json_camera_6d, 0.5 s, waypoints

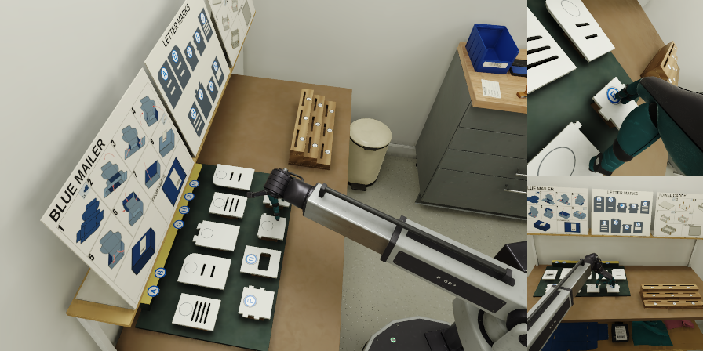R 44 96 1372, 9 73 67, -1 -68 74, 93, tips 15 -10 122, 24 104 119, 6 106 122, -9 31 78, -18 32 71. Base. Camera 1139, 3 -67 -75
{"arm": {"position": [0.044, 0.096, 1.372], "rotation": [-0.996, 0.079, 0.052, -0.015, -0.676, 0.737], "gripper": 0.093, "thumb": [0.015, -0.010, 0.122], "index": [0.024, 0.104, 0.119], "middle": [0.006, 0.106, 0.122], "ring": [-0.009, 0.031, 0.078], "little": [-0.018, 0.032, 0.071]}, "base": [0.000, 0.000, 0.000]}

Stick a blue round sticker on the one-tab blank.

{"arm": {"position": [0.054, 0.082, 1.357], "rotation": [-0.925, -0.238, -0.297, -0.083, -0.637, 0.767], "gripper": 0.093, "thumb": [0.015, -0.010, 0.122], "index": [0.024, 0.103, 0.119], "middle": [0.006, 0.104, 0.123], "ring": [-0.009, 0.031, 0.078], "little": [-0.018, 0.032, 0.071]}, "base": [0.000, 0.000, 0.000]}
